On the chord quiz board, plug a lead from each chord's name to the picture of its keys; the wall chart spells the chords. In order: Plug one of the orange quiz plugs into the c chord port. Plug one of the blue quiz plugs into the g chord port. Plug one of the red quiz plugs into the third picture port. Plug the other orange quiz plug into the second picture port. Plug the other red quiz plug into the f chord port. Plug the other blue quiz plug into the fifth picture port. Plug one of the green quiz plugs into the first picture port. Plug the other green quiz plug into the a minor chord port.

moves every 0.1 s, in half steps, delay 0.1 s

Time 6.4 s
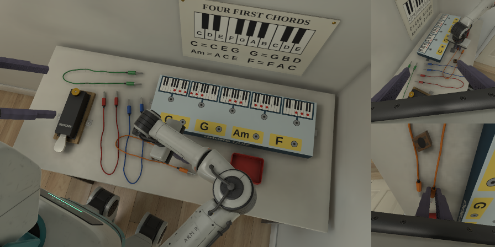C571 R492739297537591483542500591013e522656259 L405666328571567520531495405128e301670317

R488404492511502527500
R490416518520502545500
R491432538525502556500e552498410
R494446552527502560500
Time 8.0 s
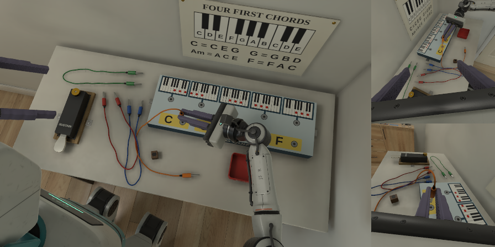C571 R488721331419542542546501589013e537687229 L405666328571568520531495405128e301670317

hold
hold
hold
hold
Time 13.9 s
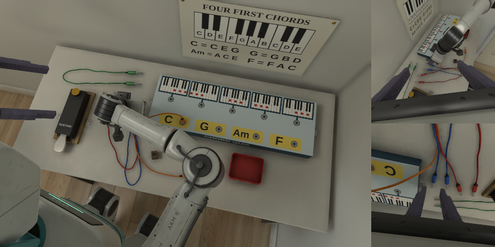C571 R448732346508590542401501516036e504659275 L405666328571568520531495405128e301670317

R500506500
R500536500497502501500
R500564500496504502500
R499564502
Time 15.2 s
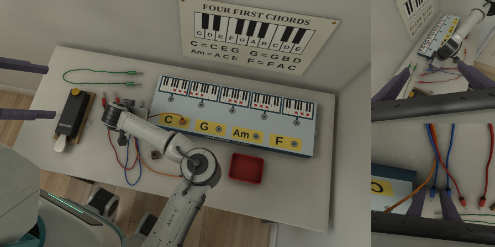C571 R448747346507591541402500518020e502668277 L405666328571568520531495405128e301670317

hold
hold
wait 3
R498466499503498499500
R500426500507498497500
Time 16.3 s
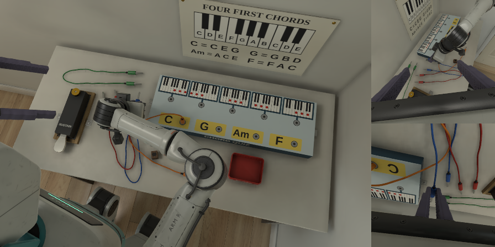C571 R449722346509586549401501517013e507653272 L405666328571567520531495405128e301670317

R545414494509524530500
R549444495505534549500e572504437
R549462495501538559500
R547468495498538559500
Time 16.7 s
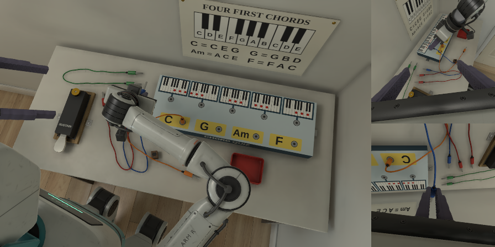C571 R460705344496584554411473537013e522652259 L405666328571567520531495405128e301671317

R548476494497538558500
R552482492496540555500
R556490489496540555500
R556494489495540557500
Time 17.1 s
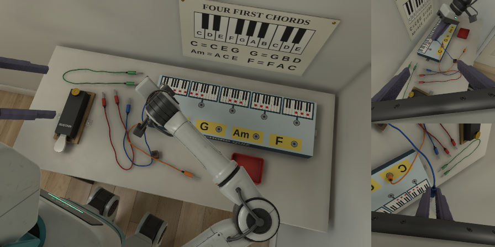C571 R471700343476579556446441560013e533661244 L405666328571567520531495405128e301671317

R558500489496542555500
R563504490494542554500
R565506486494542554500
R568510486496542553500
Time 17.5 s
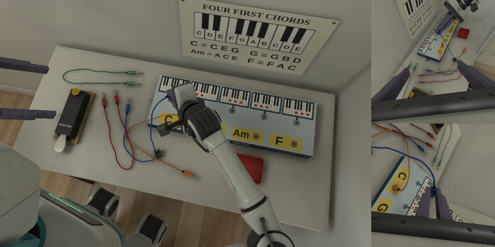C571 R486700340462566565504431573013e540669228 L405666328571567520531495405128e301671317

R567516483496544553500
R570518480494544554500
R569520477494544554500
R566522475496542553500e501506428
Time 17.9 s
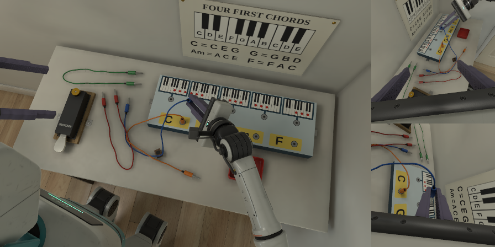C571 R502704335461553576555447565013e542675210 L405666328571567520531495405128e301671317

R560522473496542553500
R555522469494542554500
R547528467492540555500
R543538469491538552500
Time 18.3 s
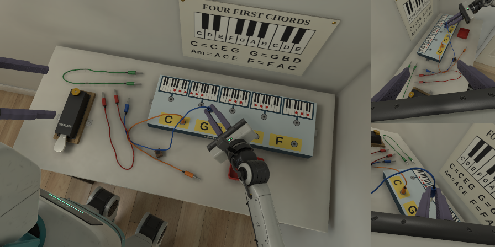C571 R513708329467542584585476546013e541675196 L405666328571567520531495405128e301671317

R532560478490528537500
R521574487488516518500
R509550497491506506500
R503516499
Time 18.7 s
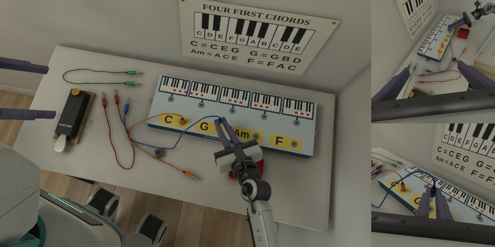C571 R519721325473542587595500530013e540677193 L405666328571568520531495405128e301671317

R500502500498500499500
hold
hold
R501510498
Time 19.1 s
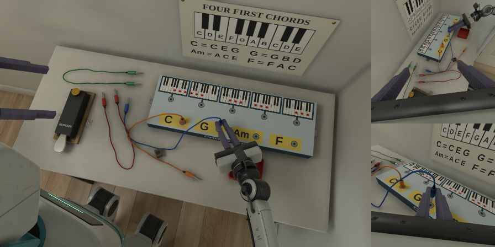C571 R520722325473542586595500530013e540677193 L405666328571568520531495405128e301671317

R501522498501500498500
R500528500503500499500
R500530500
R500534500498500499500
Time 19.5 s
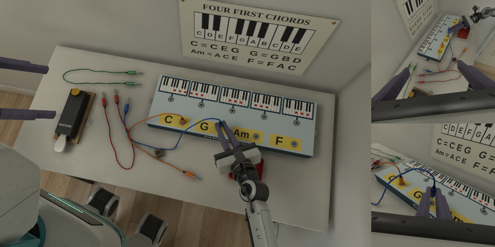C571 R520727325473542587595500530013e540680194 L405666328571568520531495405128e301671317

R500536500496500499500
R501540498494500498500
R501544498494500498500
R501554498
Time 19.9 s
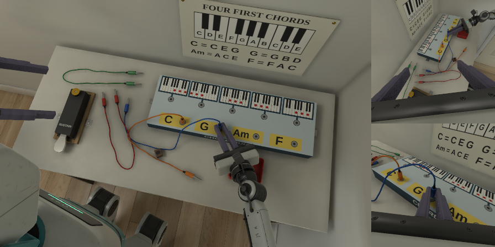C571 R520731325473542587596499530013e540682195 L405666328571567520531495405128e301670317

R502560497491500499500
R501544496
R501538496
R501524496493498500500
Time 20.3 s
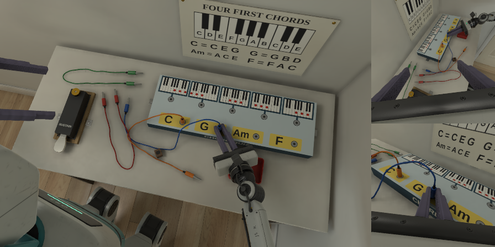C571 R520734325474541587596499529013e539683196 L405666328571567520531495405128e301670317

R501508496497498501500
R501498496
R499492497
R499494497500500500500
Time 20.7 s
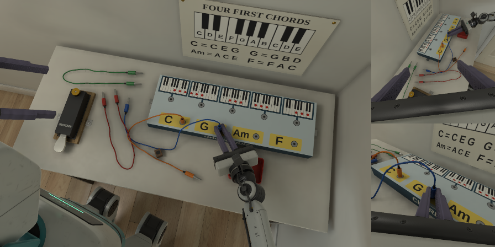C571 R520734325473542587595500530013e539683195 L405666328571568520531495405128e301671317

R499500497
hold
hold
hold
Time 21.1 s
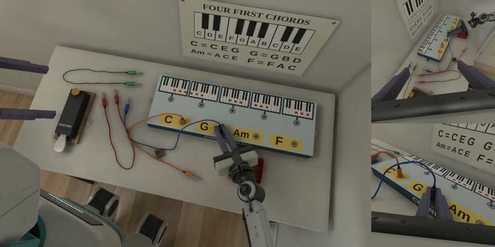C571 R520734325473541587596500530013e539683195 L405666328571568520531495405128e301671317

R499500497500500500523
hold
hold
R501500498
hold
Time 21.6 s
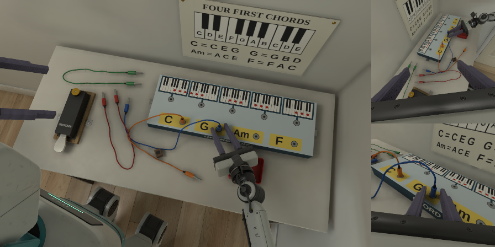C571 R520734325473541587596500530036e539683195 L405666328571568520531495405128e301671317

hold
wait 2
R508480464496498495500
R514458430495496489500
R504436430499488477500
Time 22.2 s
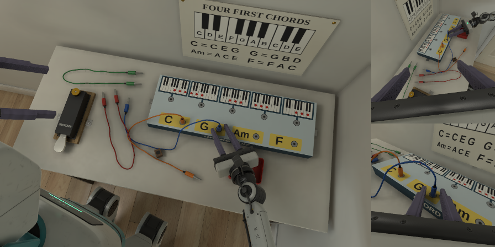C571 R521730317474544586595496531036e538677188 L405666328571568520531495405128e301671317

R487422452503478463500
R467430485507468454500
R452448511511460452500
R445462523515456452500
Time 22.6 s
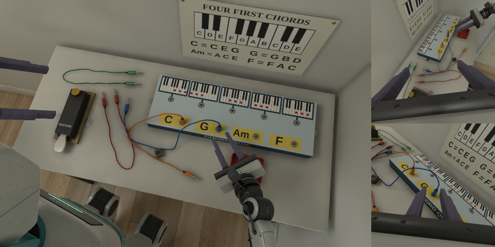C571 R516716312471549583583469547036e537672183 L405666328571567520531495405128e301671317

R442470528517454454500
R438474530519454455500
R435478531519454457500e513512552
R431480533521452461500e510514563
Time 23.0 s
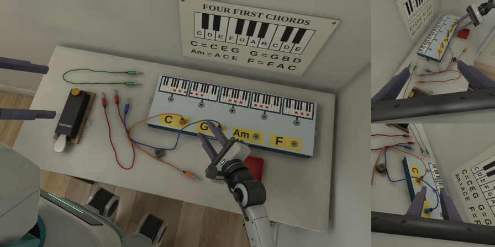C571 R503710318461550577546438564036e540675193 L405666328571568520531495405128e301671317

R428482535523450463500
R424486538525450464500
R421486541528450463500
R417490543529452464500
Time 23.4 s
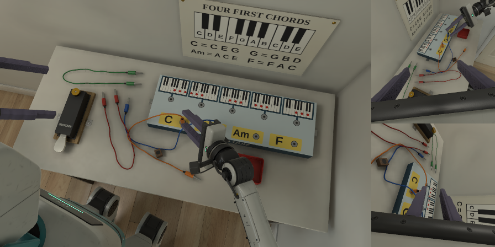C571 R486706326447550569500419559036e541680210 L405666328571568520531495405128e301671317

R415494544529454464500
R411500546531454461500
R407504551533456459500e476502600
R405510554530462455500
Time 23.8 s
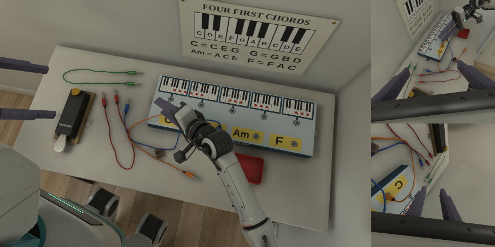C571 R467705336439552559457415531036e537684232 L405666328571568520531495405128e301671317

R404518556528466451500
R408526553526470448500
R413534550524474444500
R421538541519478440500
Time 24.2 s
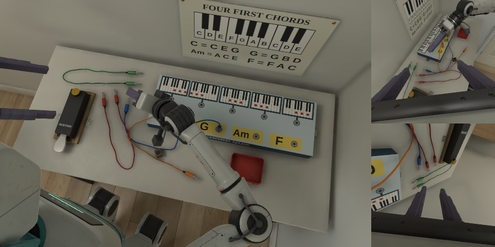C571 R446710349446563556423436499036e526679255 L405666328571568520531495405128e301671317

R433540534514480440500
R442544528511482437500
R447552522507482440500
R455564516502486451500
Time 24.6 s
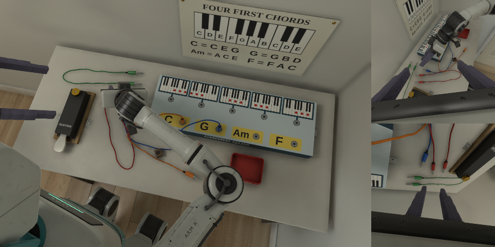C571 R430720356471578556404479479036e507670274 L405666328571568520531495405128e301671317

R468572512498490464500
R484548506497496483500
hold
R500500500500500500500
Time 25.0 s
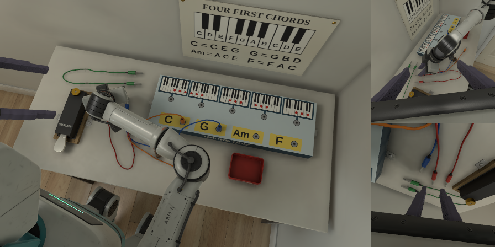C571 R425732358485583554404500474036e497671280 L405666328571568520531495405128e301671317

R498500499
R498506499
R500536500500502500500
R501566503500504500500
